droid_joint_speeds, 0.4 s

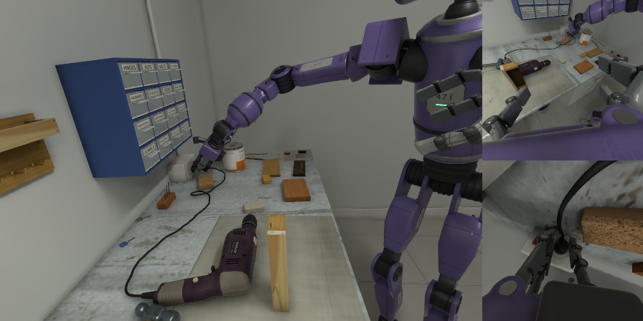R joints 46 84 -59 68 -131 48 72, 521 -761 908, 25 -61 -75, 79 58 -22, 28. L joints 41 48 4 120 -78 83 -10, 472 87 1197, 12 -87 -48, -91 -28 30, 128. Torso joints 511. Camera 986 257 1331, -53 -77 -35, -80 60 -10

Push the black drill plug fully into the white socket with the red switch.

[0.02, -0.04, 0.00, -0.08, 0.02, -0.02, -0.06, 1.00, 0.01, 0.00, -0.01, 0.00, -0.01, 0.00, 0.00, 0.00, 0.000]
